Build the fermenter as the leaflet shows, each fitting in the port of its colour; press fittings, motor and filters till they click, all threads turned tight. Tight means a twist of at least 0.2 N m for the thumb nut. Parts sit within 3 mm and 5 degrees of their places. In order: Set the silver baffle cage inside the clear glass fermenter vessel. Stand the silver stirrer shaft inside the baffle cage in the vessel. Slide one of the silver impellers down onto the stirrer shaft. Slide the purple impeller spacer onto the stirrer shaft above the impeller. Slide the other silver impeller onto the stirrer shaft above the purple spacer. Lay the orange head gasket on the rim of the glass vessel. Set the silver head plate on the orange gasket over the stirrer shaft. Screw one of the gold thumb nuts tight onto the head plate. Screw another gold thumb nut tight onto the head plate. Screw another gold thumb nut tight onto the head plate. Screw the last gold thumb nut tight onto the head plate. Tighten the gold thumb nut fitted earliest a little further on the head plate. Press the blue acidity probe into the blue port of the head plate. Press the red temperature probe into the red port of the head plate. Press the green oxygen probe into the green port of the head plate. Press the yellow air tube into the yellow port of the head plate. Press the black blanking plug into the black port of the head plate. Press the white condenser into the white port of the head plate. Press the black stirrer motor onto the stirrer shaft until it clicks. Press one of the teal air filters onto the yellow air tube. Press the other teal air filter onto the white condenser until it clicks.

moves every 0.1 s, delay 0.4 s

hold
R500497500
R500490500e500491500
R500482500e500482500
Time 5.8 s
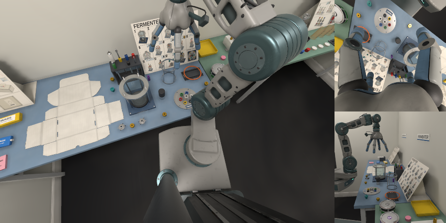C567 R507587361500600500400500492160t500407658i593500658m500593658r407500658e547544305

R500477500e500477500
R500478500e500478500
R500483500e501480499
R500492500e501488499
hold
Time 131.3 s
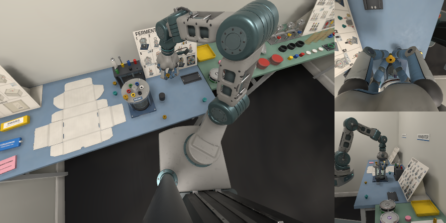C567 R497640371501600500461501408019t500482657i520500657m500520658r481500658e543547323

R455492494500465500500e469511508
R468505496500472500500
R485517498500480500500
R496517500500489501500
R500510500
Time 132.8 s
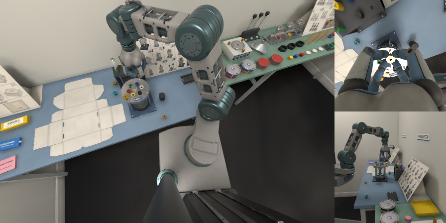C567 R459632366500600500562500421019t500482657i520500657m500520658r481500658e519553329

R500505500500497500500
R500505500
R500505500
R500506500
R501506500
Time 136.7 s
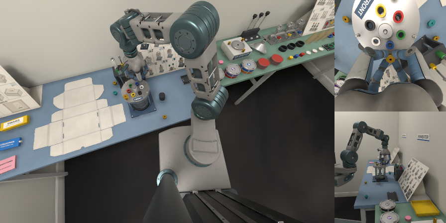C567 R459639366501600500475500597019t500482658i520500657m500520657r481500658e516551329

R501498501500558500500
R501498500500557500500
R502498500501557501500
R502498500501558500500
R502497500500554500500
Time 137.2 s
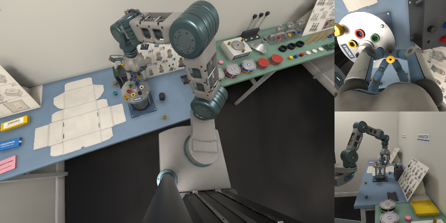C567 R459640366501600500571500571019t500481658i520500657m500520657r481500658e516550329

R502498500500534500500
R502498500500513500500
hold
hold
R501499500500500500500
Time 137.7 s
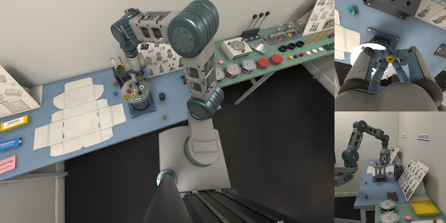C567 R459640366500600500598500480019t500481658i519500657m500520657r481500658e515549328

hold
hold
hold
R500500500500500500500
hold
hold
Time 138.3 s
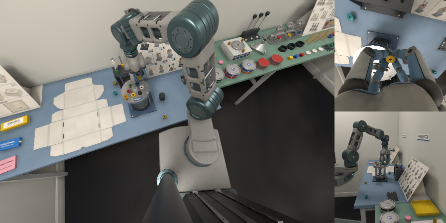C567 R459640366500600500597500474019t500481658i519500657m500520657r481500658e515549328

hold
R501499500500499500500t500514493i479501489r522501488
R501498500500496500500t500507497i490500496m500489495r511500495
R502498500500491499500t500499500i501500500m500501500r499500500
R502498500500480499500t500498500i502500500m500502500r498500500
R502498500500467500500t500496500i504500500m500504500r496500500
R501499500500453500500t500494499i506500499m500507499r494500499
R500500500500444500500t500494499i505500500m500504500
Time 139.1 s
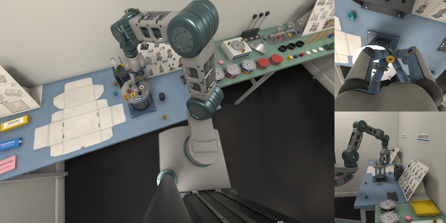C567 R459640366500600500598500478020t500481658i520500658m500520657r481500658e515549328

R500500500500440500500t500497499i502500500r497500499
R500500500500440500500
R500500499500440500500t500501500
R500500500500439500500
R500500500499439500500
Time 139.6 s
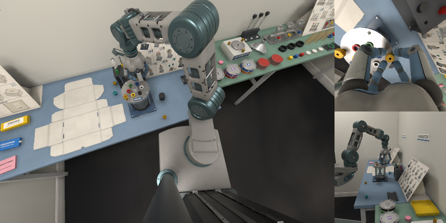C567 R459639366500600500586500551034t500473657i526500657m500526657r474500657e515549328

R500500500499439500500
R500500500500440500500
R500500500500440500500
R500499500500440500500
R500500500500439500500
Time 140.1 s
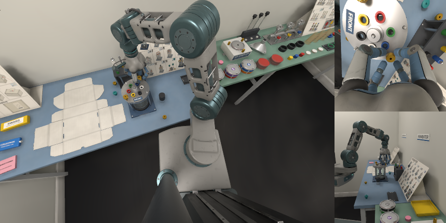C567 R459639366500600500493500600034t500474657i526500658m500526657r474500657e516550329

R500500500500439500500e502505502
R500500500500439500500
R501500500500440500500
R500500500500440500500
R499500500500439499500
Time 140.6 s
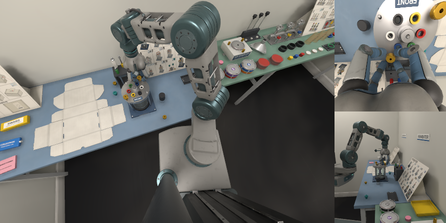C567 R459639366500600500408500538033t500474657i526500658m500526657r474500657e517551329

R500500500500439500500
R500500500500440500500
R501499500500440500500
R500499500500439500500
R500500500500439500500
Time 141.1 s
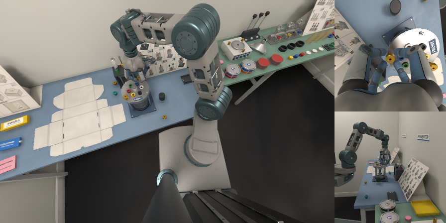C567 R459639366500600500424500435033t500474657i526500658m500526657r474500657e517552330

R500500500500440500500
R500500500500444500500
R500500500500464500500
R501500500500486500500
hold
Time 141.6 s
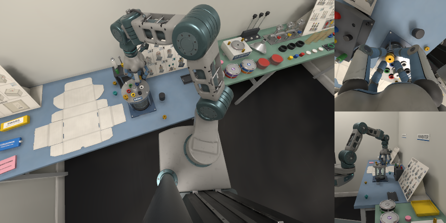C567 R459639366500600500524500403033t500474657i526500658m500526657r474500657e518553330

hold
Rt500505500i495500500m500495500r504500500
hold
Rt500505500i495500500m500495500r504500500
Ri495500500m500495500r504500500
Rt500499500i495500500m500495500r504500500
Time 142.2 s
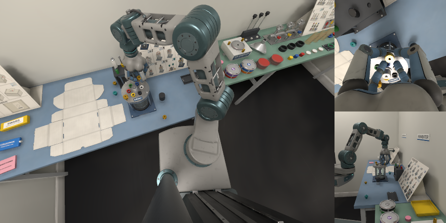C567 R459639366500600500563500422033t500474657i526500658m500526657r474500657e518553330

Rt500499500i497500500m500499500r499500500
Rt500507497i492500496m500492496r508500496
Rt500513494i483500490m500484491r516500491
R499500500500502500500t500512495i484500491r516500492
R499500500500514500500
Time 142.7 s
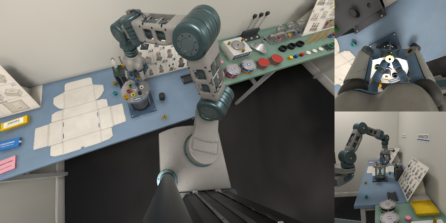C567 R459639366500600500563500422024t500477658i520500658m500520658r478500658e518553330

R499499500500528500500
R499499500500542500500t500512495i483500491m500483491r517500492e503502500
R499500500501552500500t500513494i481500490m500481490r520500491
R499500500501556501500t500514493i479500488m500479488r522500489
R499500500500557501500
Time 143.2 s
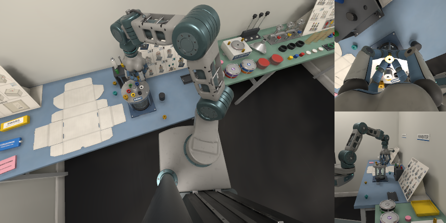C567 R459639366501600500551500414020t500479657i518500657m500519657r478500657e517553330

R499500501500557500500
R499500501500558500500
R499499501500558500500
R500499501500557500500
R500500501500557500500
